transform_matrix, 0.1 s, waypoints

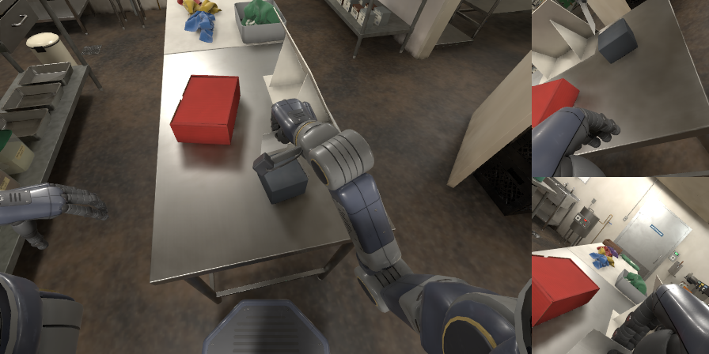R 498 -25 221, 46 15 -87, 82 29 49, 0, tips 15 40 123, 19 50 125, 4 51 125, -12 47 121, -27 49 110. L 292 396 149, 0 -1 -100, -57 82 -1, 96, tips 15 11 123, 21 -104 124, 4 -104 126, -12 -104 122, -28 -103 103. Base. Head 0 55. Camera 104 1 605, 57 0 -82, 0 -100 0
right matrix: -0.326 0.824 0.464 0.498 0.945 0.291 0.148 -0.025 -0.013 0.487 -0.874 0.221; gripper: 0.000; thumb: 0.015 0.040 0.123; index: 0.019 0.050 0.125; middle: 0.004 0.051 0.125; ring: -0.012 0.047 0.121; little: -0.027 0.049 0.110
left matrix: -0.818 -0.575 0.001 0.292 -0.575 0.818 -0.005 0.396 0.002 -0.005 -1.000 0.149; gripper: 0.096; thumb: 0.015 0.011 0.123; index: 0.021 -0.104 0.124; middle: 0.004 -0.104 0.126; ring: -0.012 -0.104 0.122; little: -0.028 -0.103 0.103
base: 0.000 0.000 0.000
head: 0.001 0.961

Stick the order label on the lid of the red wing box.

right matrix: -0.174 0.851 0.496 0.497 0.985 0.160 0.072 -0.021 -0.018 0.501 -0.865 0.221; thumb: 0.016 0.052 0.119; index: 0.020 0.040 0.121; middle: 0.004 0.047 0.123
left matrix: -0.818 -0.575 0.001 0.292 -0.575 0.818 -0.005 0.395 0.002 -0.005 -1.000 0.149; thumb: 0.015 0.009 0.124; index: 0.021 -0.105 0.125; middle: 0.004 -0.104 0.125; ring: -0.012 -0.105 0.122; little: -0.028 -0.104 0.103
head: 0.009 0.954
